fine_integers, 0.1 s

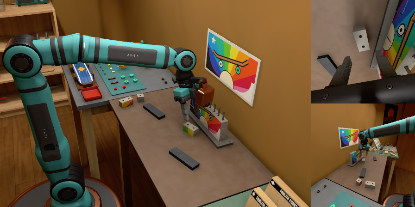R 534 -228 90, 4 -28 -96, 99 16 0, 50. Camera -141 -1042 801, 45 72 -53, 85 -53 0
53368,-22842,8959,18881,22185,-2726,5014

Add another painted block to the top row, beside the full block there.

53488,-22123,6253,18896,22206,-2677,5014
